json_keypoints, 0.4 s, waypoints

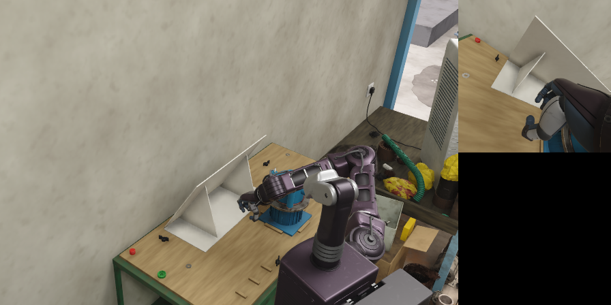R 500 -153 181, 2 0 -100, 100 0 2, 17, tips 14 19 91, 14 60 91, 5 37 62, -8 34 56, -18 33 50. Base. Camera -449 673 1238, 66 -51 -54, -59 -81 5
{"arm": {"points": [497.2, -152.5, 301.3, 481.1, -153.0, 181.0, 518.1, -153.0, 181.7], "thumb": [14.3, 18.8, 91.0], "index": [14.2, 59.9, 91.4], "middle": [5.1, 36.8, 62.3], "ring": [-8.3, 33.6, 55.6], "little": [-18.1, 33.0, 50.1]}, "base": [0.0, 0.0, 0.000]}

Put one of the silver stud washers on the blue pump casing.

{"arm": {"points": [537.7, 0.6, 240.8, 522.6, 5.3, 120.4, 558.0, -6.8, 121.3], "thumb": [14.3, 18.7, 91.0], "index": [13.8, 59.6, 91.2], "middle": [5.1, 36.8, 61.7], "ring": [-8.3, 33.9, 56.0], "little": [-18.0, 33.0, 50.3]}}
